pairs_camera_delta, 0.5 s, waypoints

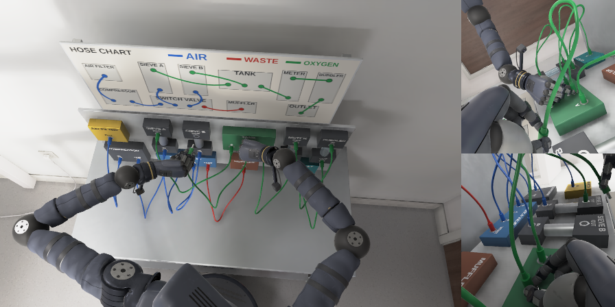R 66 -15 1269, 0 -25 97, -100 0 0, 0, tips 20 41 123, 16 58 125, 7 45 63, -10 43 56, -22 42 51. L -139 0 1155, 46 -66 59, -88 -43 21, 1, tips 16 -36 124, 17 -58 125, 7 -45 63, -10 -43 56, -22 -42 51. Base. Camera 1442, -1 -42 -91

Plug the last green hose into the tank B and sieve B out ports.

R: position x=-1 y=+9 z=+1 rotation rx=-0.2 ry=+0.3 rz=+0.1 thumb thumb_x=-1 thumb_y=+24 thumb_z=-11 index index_x=+6 index_y=-29 index_z=-14 middle middle_x=+0 middle_y=+0 middle_z=+1 ring ring_x=+0 ring_y=+0 ring_z=+0 little little_x=+0 little_y=-1 little_z=+1 | L: position x=+1 y=-3 z=+3 rotation rx=-0.2 ry=-0.1 rz=+0.1 grip=-1 thumb thumb_x=+2 thumb_y=-27 thumb_z=-12 index index_x=+5 index_y=+30 index_z=-16 middle middle_x=+0 middle_y=+0 middle_z=+0 ring ring_x=+0 ring_y=+0 ring_z=+0 little little_x=+1 little_y=+1 little_z=+1 | base forward=+0 left=+0 turn_left=+0.0
